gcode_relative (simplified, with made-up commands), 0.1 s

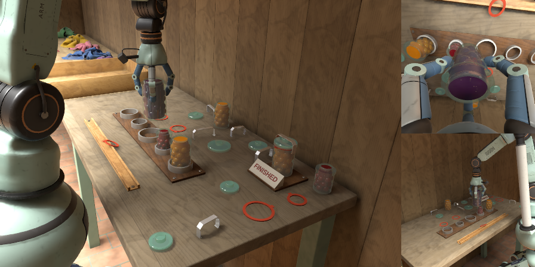R 315 174 185, 0 -1 -100, 42 91 -1, 65, tips 0 -41 146, 34 20 146, -35 21 146. Base. Camera -42 -721 491, 46 79 -42, 87 -50 2

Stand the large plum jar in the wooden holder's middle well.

G91 G1 X2.9 Y17.5 Z-13.9 A0.0 B0.0 C0.0 S49.8
